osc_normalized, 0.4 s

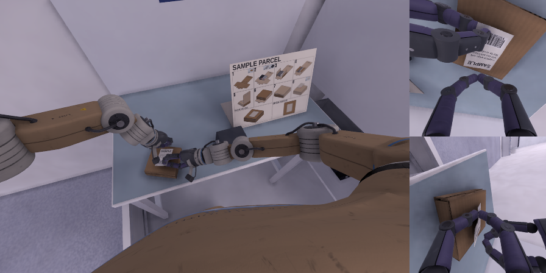R 366 44 60, 32 81 -49, 27 42 86, 0, tips 0 -6 145, 0 7 146. L 443 37 74, 29 -18 -94, 7 98 -16, 0, tips 0 7 146, 0 -7 146. Base. Head -18 57. Camera 83 -22 644, 51 -17 -84, -31 -95 0

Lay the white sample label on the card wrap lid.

[-0.004, 0.020, -0.001, -0.001, 0.003, 0.037, 1.00, 0.000, 0.000, 0.000, 0.000, 0.000, 0.000, 0.000, 0.000, 0.000, 0.000, 0.000, 0.000, 1.00, 0.000, 0.000, 0.000, 0.000, 0.000, 0.000, 0.000, 0.000, 0.000, 0.000, 0.000]
